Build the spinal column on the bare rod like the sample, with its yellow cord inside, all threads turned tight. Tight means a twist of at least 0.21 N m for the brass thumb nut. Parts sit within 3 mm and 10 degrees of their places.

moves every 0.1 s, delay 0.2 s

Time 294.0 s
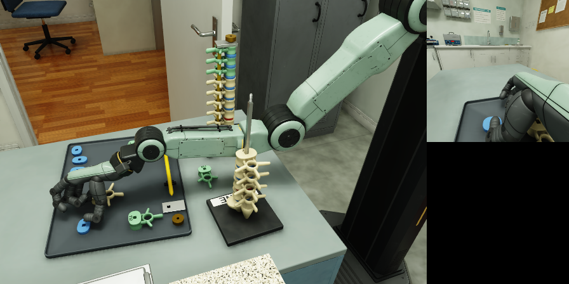C537 R421663388472580447405485528029t521523629i522590630m508552589r487548580e551626432

R505499505501485495500
R504498505500485495500
R505500505500486496500
R504500504500488496500
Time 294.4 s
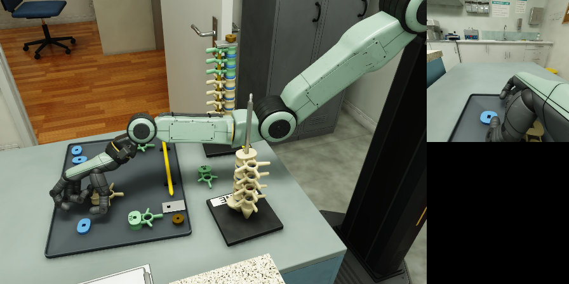C537 R424662391492582443400492503029t521523629i522590630m508552589r487548580e544620437

R503499503500491497500
R502499502500494498500
hold
hold
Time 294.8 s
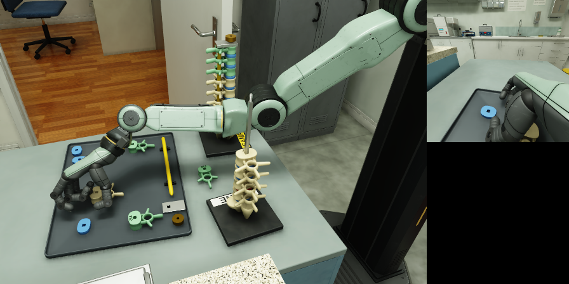C537 R426662392504582443401497489029t521523629i522590630m508552589r487548580e539615440

hold
R500503490t501502499i500498500
R500508481500501500500t501504499i501495500
R500512481t501504500
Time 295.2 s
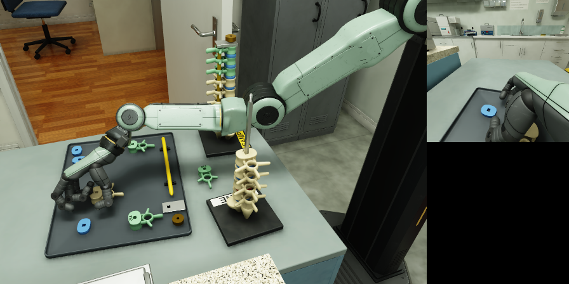C537 R426663390504582443401497488029t521523629i522590630m508552589r487548580e539614439

R501515487i500499500
R500513494t500502500i500499500m500500499r500500499
R500510499t500499500i500499500m500500501r500501500
R500505500t500501500i500500501r500500501
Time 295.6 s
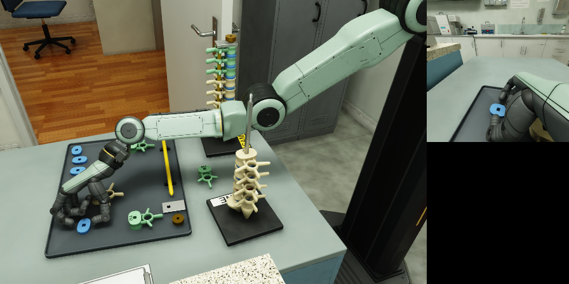C537 R426668384504582443401497489023t522527629i522586630m508552589r487548580e538613436

Rt500501500i500498500m500500499r500500499
Rt500504499i500496499m500500496r500500497
Rt500506499i501494498
Rt500504499i501496499m500500496r500500496
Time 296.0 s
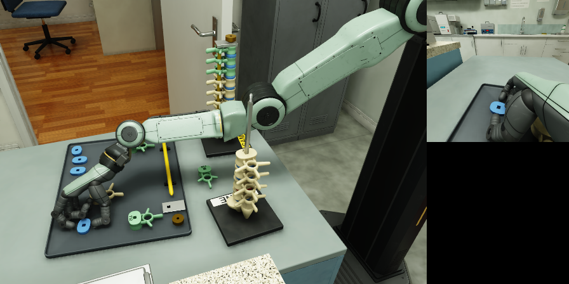C537 R426669384504582443401497489020t522528628i523583630m508552588r486549579e538612436

Rt500502500i500498500m500500496r500500497
Rt500501500m500500496r500500497
Rt500501500i500499500m500500496r500500497
Rt500502500i500498500m500500496r500501497
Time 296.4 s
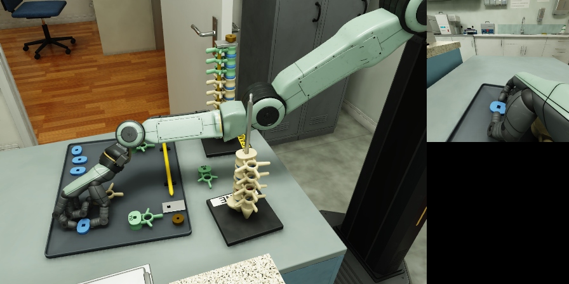C537 R426670384504582443401497489014t522533628i523580629m508552584r486549575e538612436

R500497500t500501500r500501497
R500493500t500501500m500501499r500501498
R500489500m500500501r500501500
R500486500t500501500i500499500m500500502r500500501
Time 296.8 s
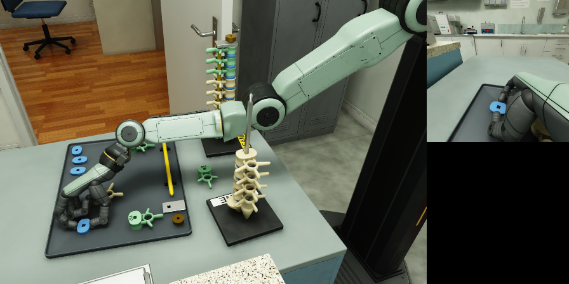C537 R426669384504582443401497489013t522533628i523579630m508552579r486550571e538613436

R500484500
R500484500t500501500i500498500r500499501
R500490500m500500501
Rt500502500r500500501
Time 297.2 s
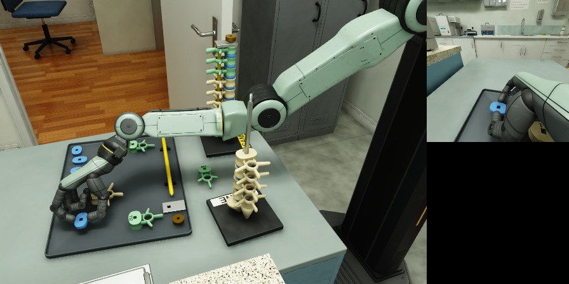C537 R426662384503582443401497489012t523534628i523578630m508553581r486550572e539614436

hold
Ri500498499
hold
R500497500
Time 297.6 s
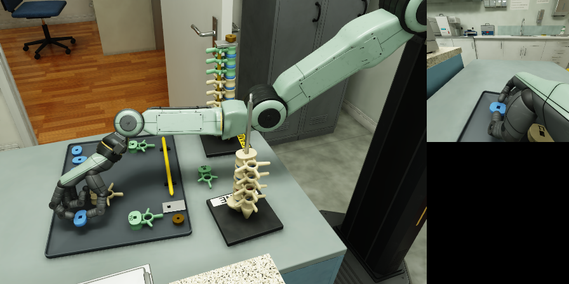C537 R426661384504582443401497489012t522534629i523578630m508553582r486550573e539614436

R500494500e501496500
R500490500e501491500
R500486500e501486500
R500483500e501483500
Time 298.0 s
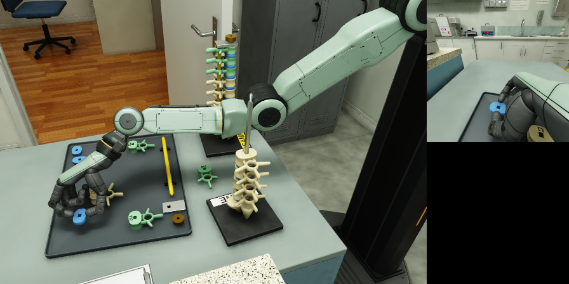C537 R426659384504582443401497489012t522534629i523578630m508553582r486550573e539613436

R500479500e501482500
R500477500e501483500
R500481500e501484500
R501484500e501484500
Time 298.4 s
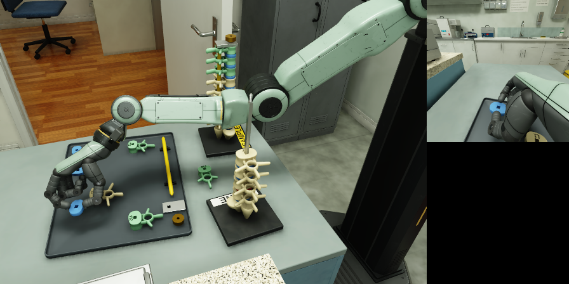C537 R426649384504582443401497489012t522534629i523578630m508553582r486550573e539604436

R500483500e501483500
R500483500e501483500
R500483500e501483500
R500483500e501483500
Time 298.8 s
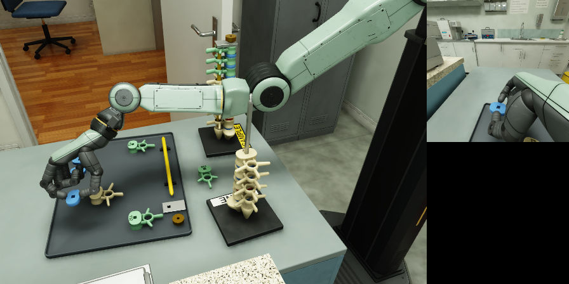C537 R426642384504582443401497489012t522534629i523578630m508553582r486550573e539599436

R500483500e501483500
R500484500e501483500
R500484500e501483500
R500483500e501483500
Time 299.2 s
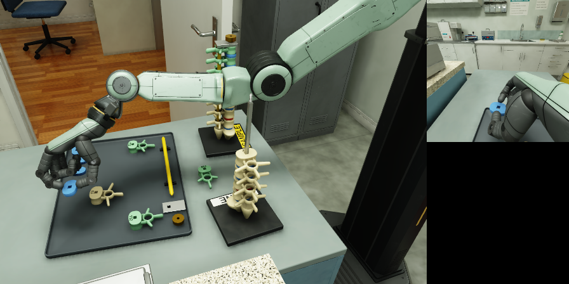C537 R426635384504582443401497489012t522534629i523578630m508553582r486550573e539591436

R500483500e501483500
R500483500e501483500
R500484500e501483500
R500483500e501483500
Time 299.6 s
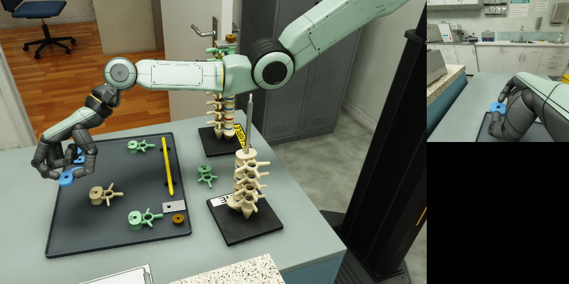C537 R426627384504582443401497489012t522534629i523578630m508553582r486550573e539584436

R500483500e501483500
R500483500e501483500
R500482500e501483500
R500483500e501483500
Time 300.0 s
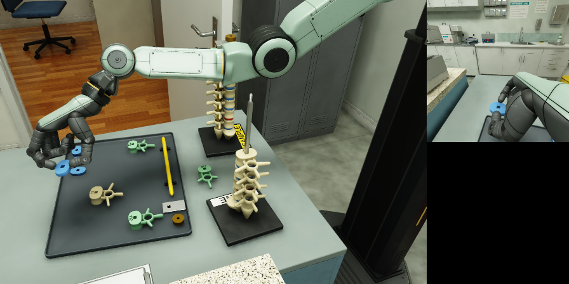C537 R426619384504582443401497489012t522534629i523578630m508553582r486550573e539574436

R500484500e501483500
R500483500e501483500
R500483500e501483500
R500484500e501483500
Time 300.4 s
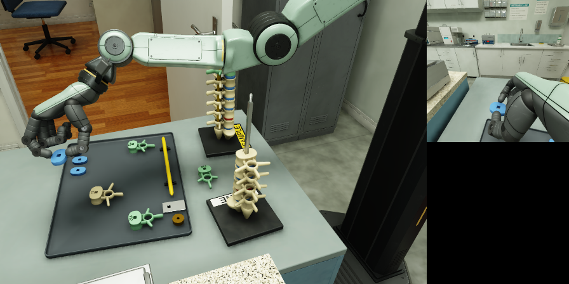C537 R426612384504582443401497489012t522534629i523578630m508553582r486550573e539568436

R500482500e501483500
R500482500e501483500
R500484500e501483500
R501484500e501483500
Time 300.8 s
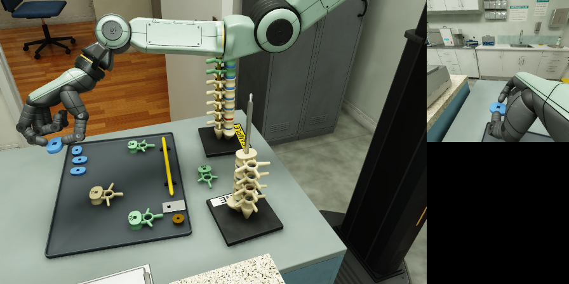C537 R426604384504582443401497489012t522534629i523578630m508553582r486550573e539561436

R500482500e501482500
R500481500e501482500
R500482500e501482500
R500483500e501482500
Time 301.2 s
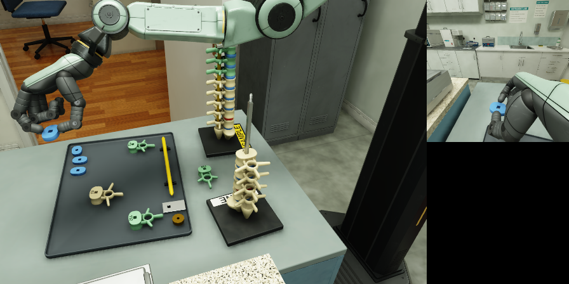C537 R426597384504582443401497489012t522534629i523578630m508553582r486550573e539553436

R500482500e501482500
R500484500e501482500
R500488500e501482500
R500492500e501487500
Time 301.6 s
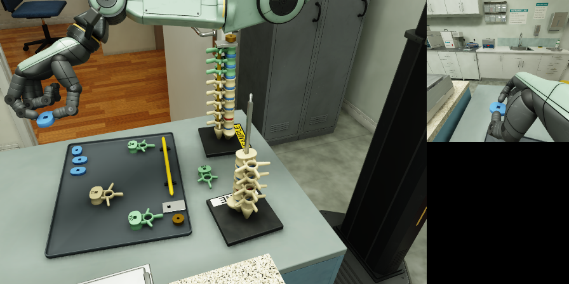C537 R426588384504582443401497489012t522534629i523578630m508553582r486550573e539543436

R500496500e502494500
hold
hold
hold
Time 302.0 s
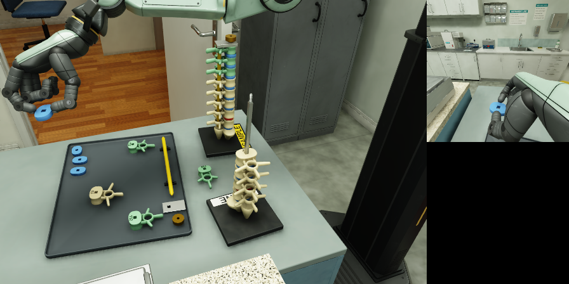C537 R426586384504582443401497489012t522534629i523578630m508553582r486550573e539539436

R508499501500504500500
R518499503500508500500
R525499504500509500500
R527498504500510500500
R528500504500511500500t500503499i501497499
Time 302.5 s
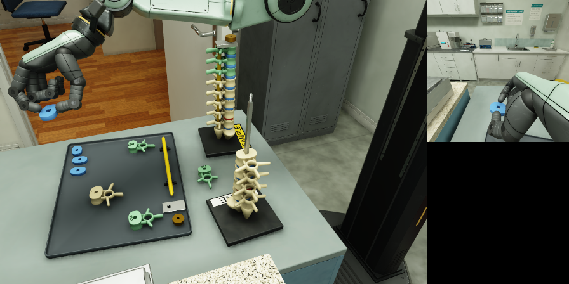C537 R431586385499582443400497497012t522534629i523578630m508553582r486550573e549550436

R531500505500512500500m500500499r500500499
R536500506500513500500i501496499m500500498
R540498506500514500500t500504499r500501498
R545496507500515499500m500501498r500501498
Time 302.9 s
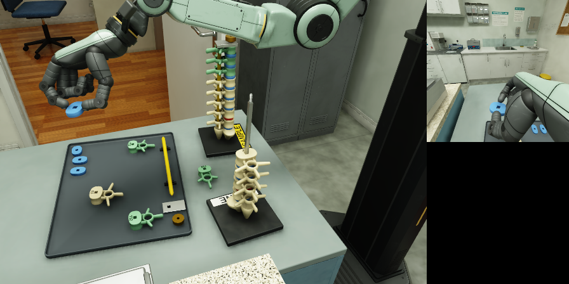C537 R442586387490582444401496513012t522534629i524578630m508553582r486550573e561560436

R548494508500516499500t500504498m500501498r500501498
R550492508500517500500
R551491507500517500500
R551490507500517499500
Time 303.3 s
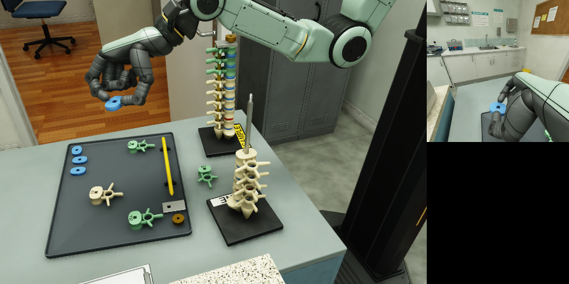C537 R461584391477582448407496536012t522534629i524578631m508553579r486551570e581571436

R550489507500517499500
R549488506500517499500
R549489506500517499500
R550490506500517499500
